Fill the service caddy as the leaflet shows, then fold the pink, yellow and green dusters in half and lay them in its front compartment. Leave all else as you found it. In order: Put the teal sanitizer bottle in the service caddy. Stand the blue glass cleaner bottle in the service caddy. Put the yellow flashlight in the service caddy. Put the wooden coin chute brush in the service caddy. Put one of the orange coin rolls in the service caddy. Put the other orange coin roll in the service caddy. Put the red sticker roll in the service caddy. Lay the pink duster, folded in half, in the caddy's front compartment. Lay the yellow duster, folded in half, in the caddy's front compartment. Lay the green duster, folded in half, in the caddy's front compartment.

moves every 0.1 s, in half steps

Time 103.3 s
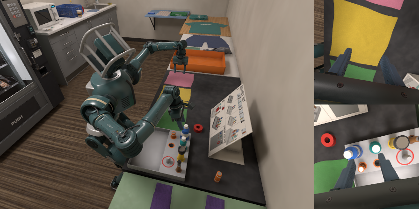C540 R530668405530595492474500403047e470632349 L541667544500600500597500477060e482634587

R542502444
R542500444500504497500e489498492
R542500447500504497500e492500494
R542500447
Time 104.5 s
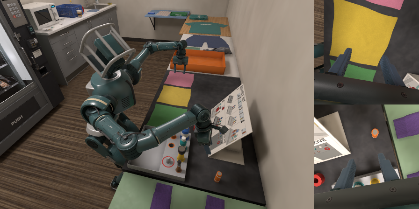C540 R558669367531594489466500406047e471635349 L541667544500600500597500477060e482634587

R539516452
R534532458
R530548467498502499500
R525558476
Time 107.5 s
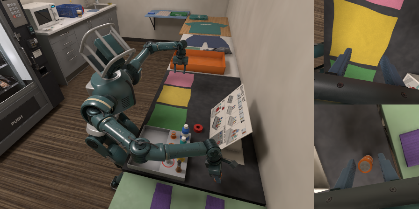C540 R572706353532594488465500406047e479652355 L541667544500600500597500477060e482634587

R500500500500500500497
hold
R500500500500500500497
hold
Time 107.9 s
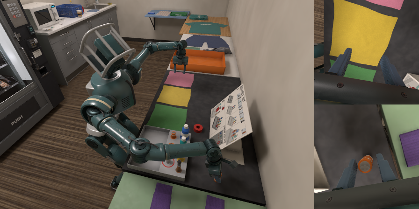C540 R572707353532594488465500406041e479652355 L541667544500600500597500477060e482634587

R500500500500500500497
hold
R500500500500500500497
hold
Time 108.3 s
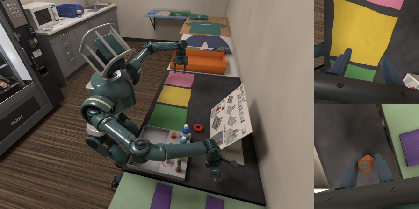C540 R572707353532594488465500406035e479652355 L541667544500600500597500477060e482634587

R500500500500500500497
hold
R500500500500500500497
hold
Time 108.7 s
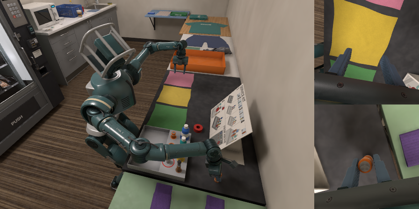C540 R572707353532594488465500406029e479652355 L541667544500600500597500477060e482634587

R500500500500500500497
hold
R500500500500500500497
hold
R500500500500500500497
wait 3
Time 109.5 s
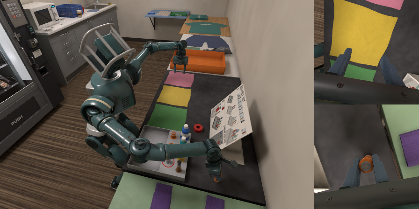C540 R572707354532594488465500406025e479652355 L541667544500600500597500477060e482634587

R500492500
R498484499
R497474500
R496468502
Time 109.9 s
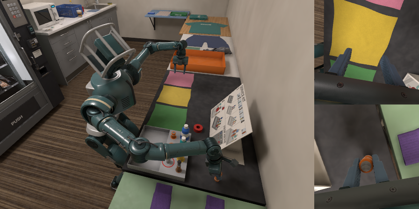C540 R572703354532594488465500406025e479651355 L541667544500600500597500477060e482634587

R496458502
R496452502
R496442502
R493440502
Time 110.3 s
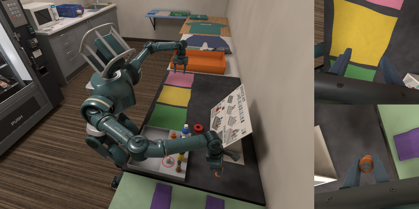C540 R571692354532594488465500406025e478646354 L541667544500600500597500477060e482634587

R493436502
R490438503
R485440506
R480442510
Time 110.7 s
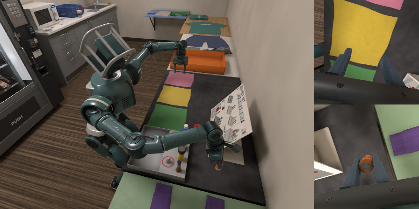C540 R568679355532594488465500406025e477640353 L541667544500600500597500477060e482634587

R476442512
R472442514
R471444516
R468450516
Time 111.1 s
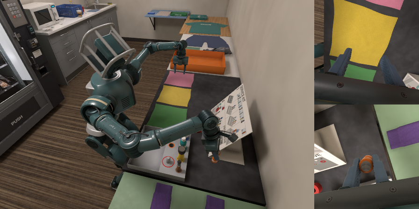C540 R562667358532594487464500407025e473635351 L541667544500600500597500477060e482634587

R463458522502498501500
R459470532
R457484538500496500500e474488481
R454492541
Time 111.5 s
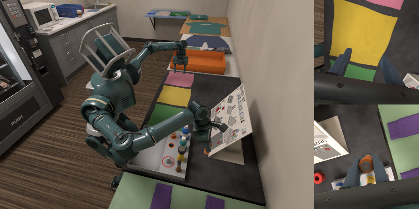C540 R553661365533594488466500406025e468632347 L541667544500600500597500477060e482634587

R453498542500496500500
R453500542
R454498541499496502500
R453498542
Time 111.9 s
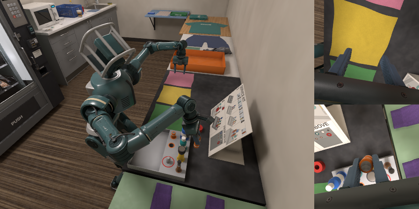C540 R543661375533594489469499405025e463632344 L541667544500600500597500477060e482634587

R452498544502496501500
R453498542502496501500
R454498541500496500500
R454500541500496500500
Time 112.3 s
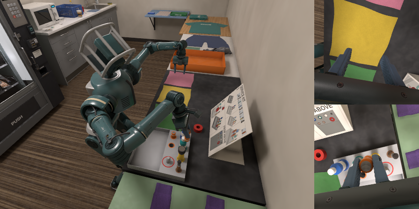C540 R533661384533594490472500404025e460632342 L541667544500600500597500477060e482634587

R453500542502496501500
R453498542502496501500
R453498542500496500500
R453500542500496500500e496488502
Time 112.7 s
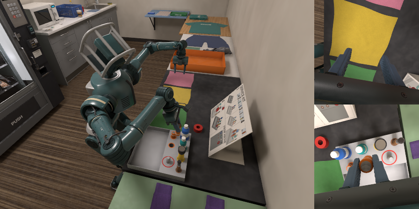C540 R524661392533594491474500403025e459631341 L541667544500600500597500477060e482634587

R456506542
R460516540500496503500
R474534531
R488550519
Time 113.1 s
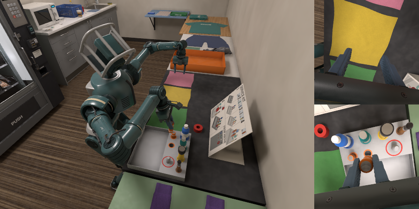C540 R516667401533594492476500403025e460630342 L541667544500600499597500477060e482634587

R499558512
R504558508
R505560506
R508560503
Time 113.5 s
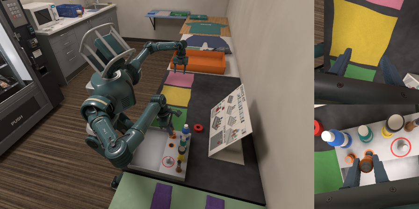C540 R517681403533594492477500403025e462636342 L541667544500600500597500477060e482634587

R507554500
R506546499e501516498
R504538498e502510501
R504530498
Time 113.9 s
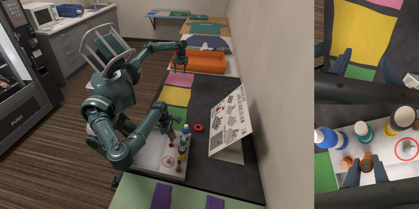C540 R518691402533594492477500403025e462641341 L541667544500600500597500477060e482634587

R503522500
R503514500
R502506501
hold
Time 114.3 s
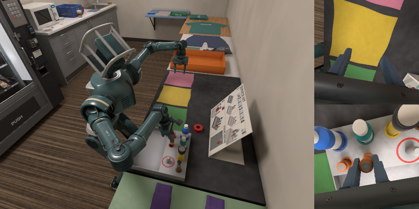C540 R518694402533594492477500403025e462642341 L541667544500600500597500477060e482634587

hold
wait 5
R497502500500500497500
R496508499
R496510499
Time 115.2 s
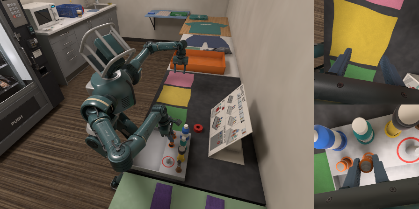C540 R518694402534594492477500403025e462643341 L541667544500600500597500477060e482634587

R498510499
R500506500
R500504500
R500504500
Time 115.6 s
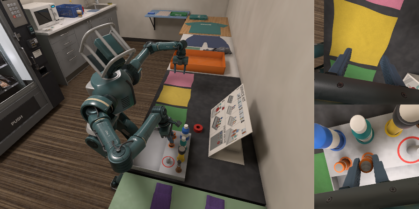C540 R518696402534594492477500403025e462644341 L541667544500600500597500477060e482634587

R500506500
R500506500
R499508502
R499508502
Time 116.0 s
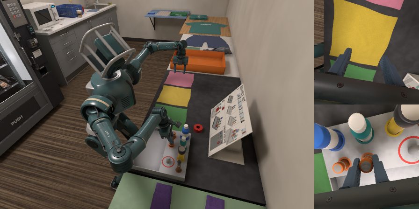C540 R518698402534594492477500403025e462645341 L541667544500600500597500477060e482634587

R500510500
R500512500
R498514499
R500514500
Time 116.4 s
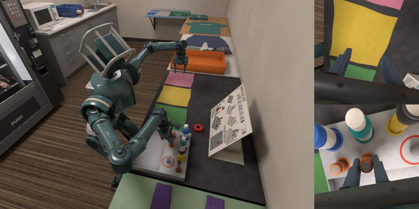C540 R518701402534594492477500403025e462646341 L541667544500600500597500477060e482634587

R500514500
R500512500
R500512500
R500510500
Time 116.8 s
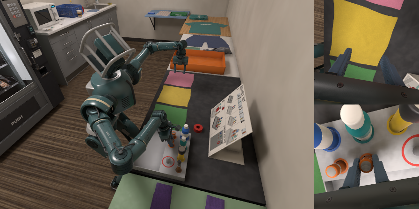C540 R518704402534594492477500403025e462648341 L541667544500600500597500477060e482634587

R500508500
hold
hold
R500500500500502500517
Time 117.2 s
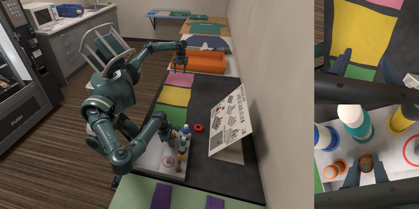C540 R518705402534594492477500403025e462648341 L541667544500600500597500477060e482634587

hold
hold
hold
hold
